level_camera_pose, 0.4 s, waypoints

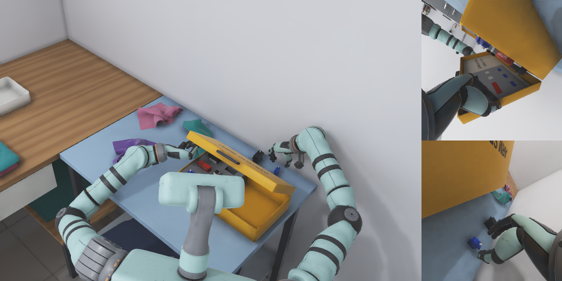R 300 1046 1114, 12 98 16, -81 0 59, 37, tips 13 15 105, 17 64 106, 3 64 106. L 10 963 1114, 64 -20 74, -76 0 66, 0, tips 13 -32 104, 14 -41 105, 6 -37 54. Base. Camera 1910, 4 65 76, 100 -6 0
R575762529512598516419500559037t500500500i500500500m500500500 L503741529564480574424500566000t500500500i500500500m500500500 B500500500

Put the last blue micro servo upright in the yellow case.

R574762529512598516420500560037t500499500 L503741529564480574425500566001t502482492i504519490
